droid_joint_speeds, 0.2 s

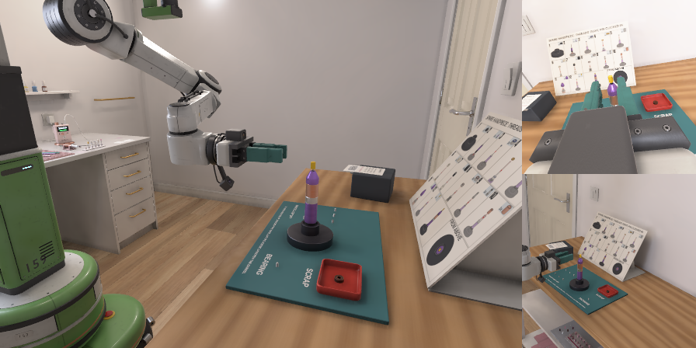R joints -71 67 126 136 43 -75 -96, 804 6 196, 100 0 1, 0 -100 0, 26. Torso joints 481. Base. Camera 965 -584 340, -31 90 -29, 95 32 0

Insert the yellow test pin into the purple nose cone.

done
